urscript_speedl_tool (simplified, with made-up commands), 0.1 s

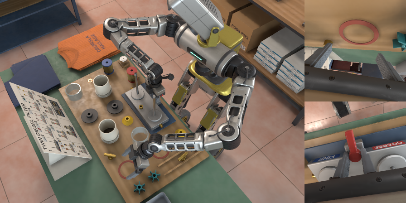R -11 1195 846, 0 100 0, 55 0 -83, 26. L -140 1199 479, -62 77 -15, 24 0 -97, 101. Base. Camera 1262, -2 82 57, 100 2 0

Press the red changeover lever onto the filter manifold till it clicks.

right: speedl(in_tool([0.000, 0.000, -0.045, 0.00, 0.00, 0.00]), a=5)
right: rq_move(220)
left: speedl(in_tool([0.000, 0.000, 0.000, 0.00, 0.00, 0.00]), a=5)
left: rq_move(21)
set_base([0.000, 0.000, 0.00])
